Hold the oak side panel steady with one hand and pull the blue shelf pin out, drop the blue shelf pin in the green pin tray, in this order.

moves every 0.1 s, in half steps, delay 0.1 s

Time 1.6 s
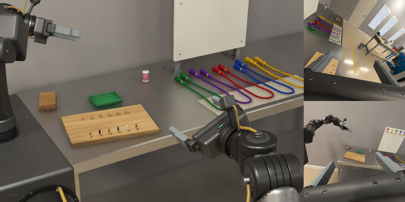C526 R521628499452507588580461546110e551671397 L443623618595529515526462411110e325629582

hold
R500504500 L500504500
R500518500e500518500 L500518500e500518500
R500534500e500536500 L500534500e500536500
R500548500e500548498 L500548500e500546498
R502554500e498552496 L500556500e498548498
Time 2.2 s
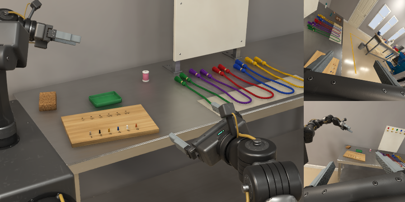C526 R521635499452507588580461546110e551677397 L443629618595529515526462411110e325635582

R500552500e498550498 L500552500e498546498
R500546500e500546500 L500544500e500544500
R500544500e500544500 L500542500e500544500
R500538500e502540502 L500538500e502544502
R500524500e504528504 L500524500e502534504
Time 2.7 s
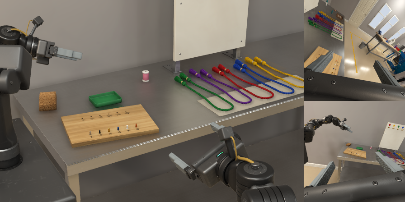C526 R522648499452507588580461546110e550689397 L443642618595529515526462411110e324647582

hold
hold
hold
hold
hold
hold
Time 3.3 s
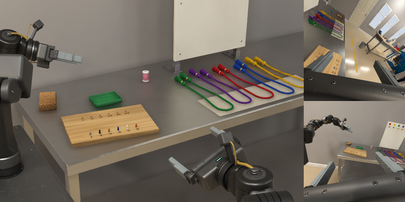C526 R522648499452507588580461546110e551691397 L443643619595529515526462411110e325648582

Re500488480
Re503468460
Re502460452 L500500498
Re500458454
Re498458456
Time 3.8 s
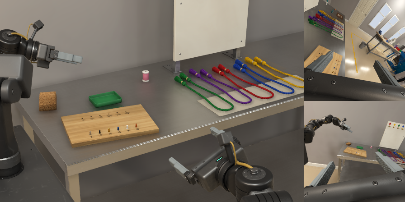C526 R522648499452507588580461546110e551683389 L443643618595529515526462411110e325648582

Re499454460
R500500498500500500460e499452466 L500500500500500500460
R497502510500502500460e501468484 L502504500500500502460
R492506531498502502460e508486519 L508512501500498506460
R489514557496504504460e514500551 L516524503501496510460
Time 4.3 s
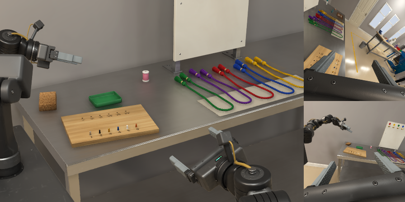C526 R521649501453507588580462546089e552674384 L443644618594531515527463411086e325648583

R484518578496506506460 L522534502499494512460
R481520592497508508460 L524538502499494514460
R478522604495508508460 L526542502499492518500
R478524606495508508460 L526544502499492518500
R479526608495510508469 L526544504501492518500
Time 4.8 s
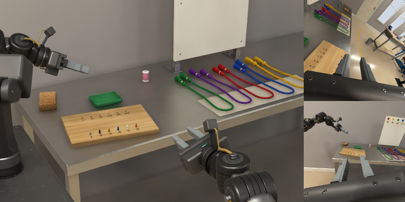C526 R515655528458508590585470542010e555677407 L451655619587545521538467413032e332645590

R479528608495510508500 L526544502501492518500
R477528608495510508500 L526544502500492520500
R478530606493510509500 L526544504500492520500
R478532606493510507500 L526544504499492518500e573532556
R481528590494508506500 L520538502499494514500e577554556
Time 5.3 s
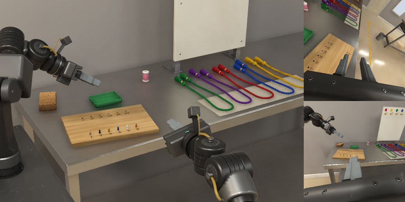C526 R510661553464510593590478537000e551680434 L457665620578557526548474416032e346647602

R487520561498506504500 L514528503501496510500
R491514541498504504500 L508516501501496508500
R493510533498504502500 L506516498501496508500e561550529
R495512535498504502500e493504519 L508516501500498506500e537518517
R493512537498504502500e486502531 L508516501501498508500e519498507
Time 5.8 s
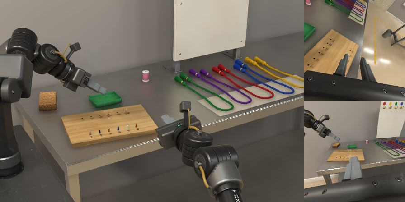C526 R507666566467511594592481534000e547681445 L460671620572563529552478418032e361659611

R491514541498504504500e492502521 L508516501501496508500e517486507
R489516543498504504500e481508538 L510518501501496508500e514484505
R490518547496504504500e477512542 L512520501501496508500e514484505
R490518547496504504500 L510522501499496508500e518482503
R489524559496506504500 L510526503499496510500e520480504
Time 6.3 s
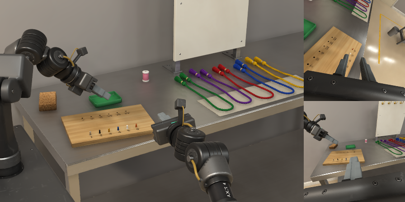C526 R505671579470512595594486532000e542683455 L463676621566568531557482420032e365655612

R484534578496508506500 L516536505499494516500e533470507
R481546594494508506500 L521544506501492518500e541470511
R482554598495508508500e442504575 L519546507501492518500e545470508
R482556596495510508500 L517548507499492518500e545474508
R481562588495510508500 L515546507499492518500e547472506
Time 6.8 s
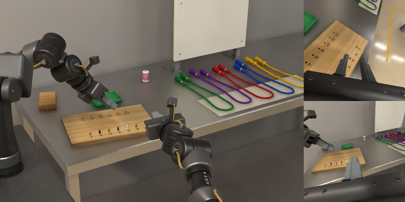C526 R500682601475515596596493526000e528684473 L467687623554577535563490423032e375648614

R482566578494510506500 L515544507501492518500e547474506
R487568567494508506500 L513540507501494516500e542474503
R492560549496506506500 L509532507501496514500e534478501
R494546531498506504500 L504522504499496510500e524488502
R497530514 L504512502e516494501
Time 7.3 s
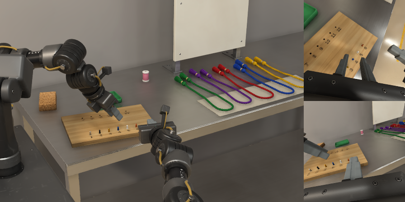C526 R497698617480517597598500520000e512687486 L470696625541583537568499427032e384643615

R500514504 L502506500500498502500e508494499
hold
hold
hold
L504508504500500500488
L509518507
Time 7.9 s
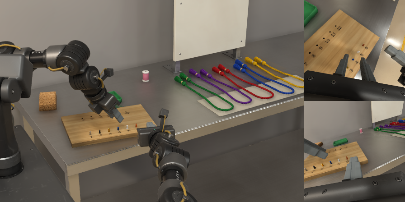C526 R497699617481517597598500520000e511688486 L470697625540583538568500427032e386642615

L508528505e504498500
L506532504
L502528500
L500524500
L500518500
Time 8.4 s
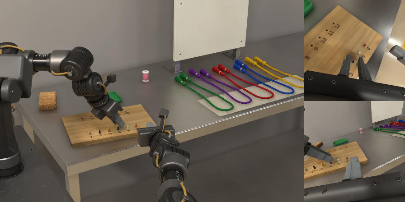C526 R497699617481517597598500520000e511688486 L472705626540583538569500427020e386643616

R500500500 L500514500
hold
hold
hold
L500500498500500500480
hold
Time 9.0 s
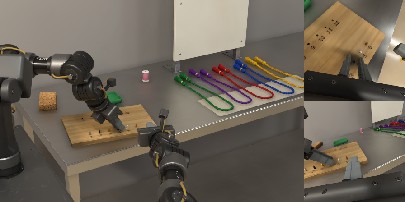C526 R497699617481517597598500520000e511688487 L472706626540583538569500427020e386644616

hold
hold
hold
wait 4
L500500498
L501500492
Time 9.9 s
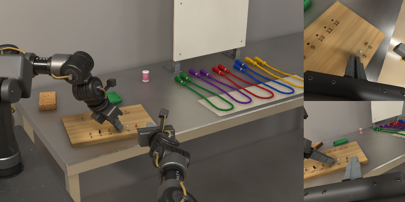C526 R497699617481517597598500520000e511688486 L472707626540583538569500427003e386644616

L503500484
L506500473
L507498467e516482499
L507498467e516480499
L506498471e516476497
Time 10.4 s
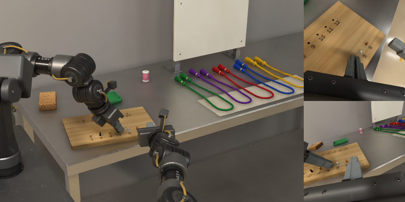C526 R497699617481517597598500520000e511687487 L473707620540583538568500427003e390641616

L502498480e512482497
L503498486
L501498492
hold
hold
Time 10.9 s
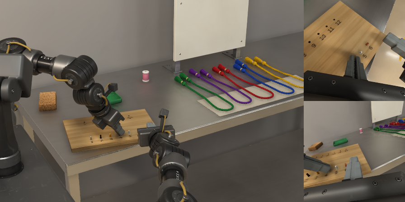C526 R497699617481517597598500520000e511687487 L473707617540583538569500427003e392639615

hold
R498510500
R498520500
R498530500
R500534498
R500532498
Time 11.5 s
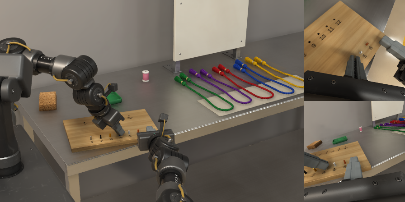C526 R497706617481517597598500520000e509690487 L473707617540583538569500427003e392639615

R500526498
R500526498e498502500
R502530500e500498502
R504530500 L502500498
hold
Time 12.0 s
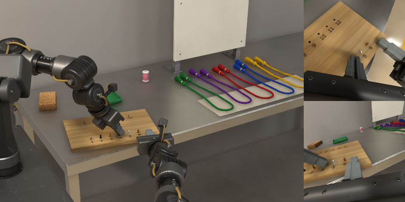C526 R496706617480513597598499520000e509691487 L473707617540583539569501427003e392639615

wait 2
L502500500
hold
L502498502
hold
L502492502
L502488502
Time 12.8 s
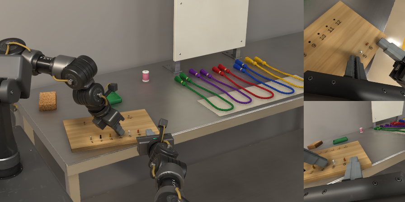C526 R496706617480513597598499520000e509691487 L473707617540583538569500427003e392639615

L502482502
L502478502
L502476502498500500500
L500478504
L500482504
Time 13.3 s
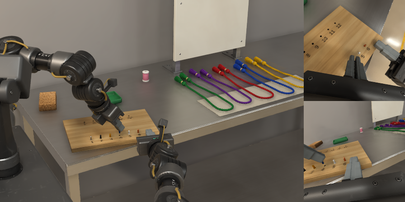C526 R496706617480513597598499520000e509691487 L473701616540583537569500427003e391637615

L500488504
L502496504
hold
hold
hold
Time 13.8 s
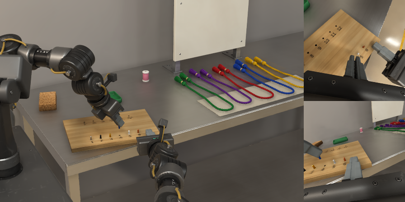C526 R496706617480513597598499520000e509691487 L473698617540584537569500427003e391636614

R504522500 L496494522500498500500e488494497
R504514500 L492484545502496500500e476490496
R504500500 L486476571502492498500e468500497
R502484498 L481476588504488498500e466508499
R501468492 L476480600504486498500
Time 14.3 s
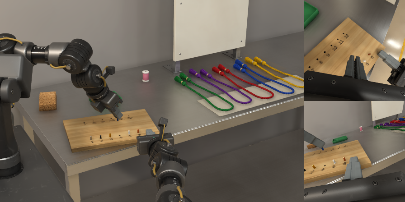C526 R497705617481516597598500520000e511689486 L470694630539583540572500431003e385636614

R497458486498500500500 L474480602506486498500
R497462482 L474486602506486498500
R497464482 L474492606506486496500
R496466478 L475500608506486496500
R496470474 L472504607506486498500
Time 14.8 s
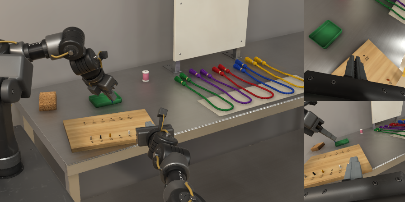C526 R496694612481517597598500519000e517686482 L463691660535580548581500441003e380641614

R494472470 L472508607506486498500
R495476468 L474516604506486498500
R493478466 L474530602506486498500
R493482466 L477540594506488498500
R494486470 L484546572506488498500
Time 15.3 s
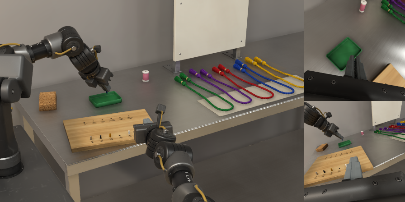C526 R494689604481517597598500519000e524686476 L457697684531578554587500450003e383645615

R496490474 L490546549506490498500
R499492482 L494538525504494498500e502512502
R497494488 L497530510502496498500e502506502
L500516500
hold
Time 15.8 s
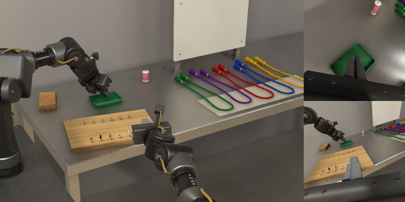C526 R493687600481517597598500520000e527686474 L455706691529576558589500455003e384647616

hold
R500500498
L500500500
hold
R500500500500500500536 L500500500500500500532
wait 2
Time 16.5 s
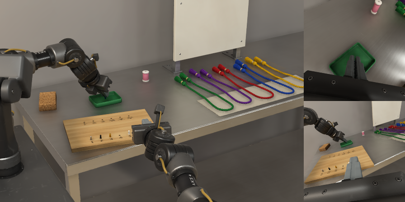C526 R493687600481517597598500520012e527686474 L455706691529576558589500455019e384648616

hold
hold
hold
L500492498
L500480498
